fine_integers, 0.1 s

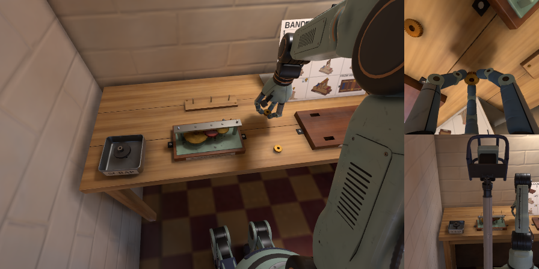R 466 -106 51, 1 0 -100, 98 18 1, 23, tips 0 -19 146, 17 9 146, -17 10 146. Base. Camera 52 200 575, 55 -8 -83, -14 -99 0
46635,-10623,5129,20082,24114,76,2286,0,-1876,14640,1693,924,14604,-1738,1038,14619,0,0,0

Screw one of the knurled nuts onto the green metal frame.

46549,-10507,9028,15117,27511,85,775,0,-1076,14240,693,424,14104,-738,338,14119,13,15,3
